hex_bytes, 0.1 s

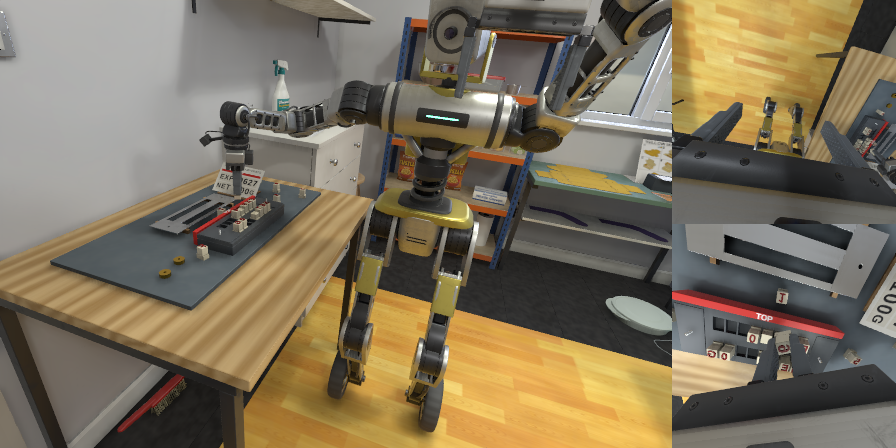R -251 377 960, 0 100 1, -16 -1 99, 17. L 231 28 495, 0 100 0, -95 0 31, 110. Base. Camera 491, 4 43 90, 100 -9 0

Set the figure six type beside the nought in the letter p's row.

82F7848008008105F3E0E800800800800800800000800800800
